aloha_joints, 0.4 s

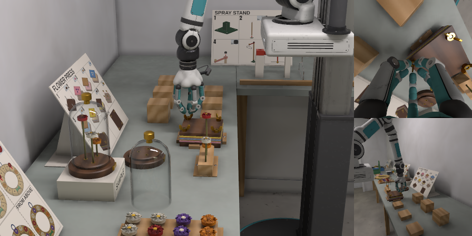R joints -24 40 125 -1 15 -58, 427 164 93, 0 0 -100, 13 99 0, 22, tips 0 -19 147, 18 -6 147, 11 15 146, -12 15 147, -18 -6 146. Torso joints 864. Base. Camera 293 1940 730, 9 -93 -35, -100 -9 -1
[-0.420, 0.701, 2.179, -0.015, 0.260, -1.009, 0.14, 0.000, -0.019, 0.147, 0.018, -0.006, 0.147, 0.011, 0.015, 0.146, -0.012, 0.015, 0.147, -0.018, -0.006, 0.146, 0.864, 0.000, 0.000, 0.000]

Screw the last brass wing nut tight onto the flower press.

[-0.414, 0.710, 2.167, -0.014, 0.264, -1.771, 0.14, 0.000, -0.019, 0.147, 0.018, -0.006, 0.147, 0.011, 0.015, 0.146, -0.012, 0.016, 0.147, -0.018, -0.006, 0.146, 0.864, 0.000, 0.000, 0.000]
